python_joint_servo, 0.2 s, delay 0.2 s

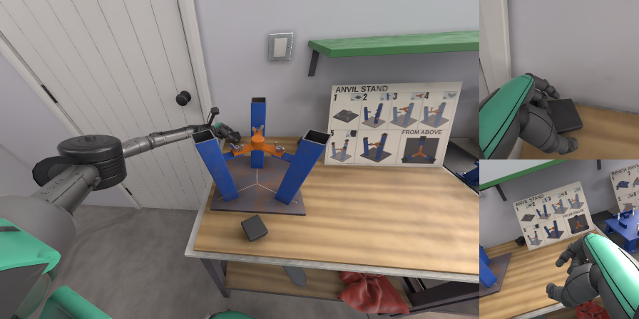R joints -9 31 67 128 99 -89 27, 339 -389 249, 27 77 -58, 96 -24 12, 18, tips 15 24 124, 15 70 125, 6 44 74, -10 40 66, -21 39 59. L joints 85 45 -97 53 104 -12 51, 764 321 54, 44 -63 -64, -82 -57 0, 49, tips 15 -3 125, 15 -90 126, 6 -43 75, -10 -40 66, -21 -39 60. Torso joints 215. Base. Head 21 32. Camera 153 32 473, 70 30 -65, 35 -93 -6
right.servo_j([-0.149, 0.539, 1.163, 2.227, 1.726, -1.558, 0.472])
right.gripper.move(0.018)
right.move_thumb(0.015, 0.024, 0.124)
right.move_index(0.015, 0.070, 0.125)
right.move_middle(0.006, 0.044, 0.074)
right.move_ring(-0.010, 0.040, 0.066)
right.move_little(-0.021, 0.039, 0.059)
left.servo_j([1.488, 0.784, -1.686, 0.920, 1.812, -0.209, 0.883])
left.gripper.move(0.049)
left.move_thumb(0.015, -0.003, 0.125)
left.move_index(0.015, -0.090, 0.126)
left.move_middle(0.006, -0.043, 0.075)
left.move_ring(-0.010, -0.040, 0.066)
left.move_little(-0.021, -0.039, 0.060)
torso.move(0.215)
base.move(0.000, 0.000, 0.000)
head.move(0.366, 0.560)

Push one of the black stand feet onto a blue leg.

right.move_middle(0.006, 0.044, 0.073)
left.servo_j([1.489, 0.782, -1.691, 0.920, 1.807, -0.207, 0.890])
left.gripper.move(0.019)
left.move_thumb(0.016, -0.027, 0.123)
left.move_index(0.016, -0.067, 0.125)
left.move_middle(0.006, -0.043, 0.072)
left.move_ring(-0.010, -0.040, 0.063)
left.move_little(-0.020, -0.039, 0.057)
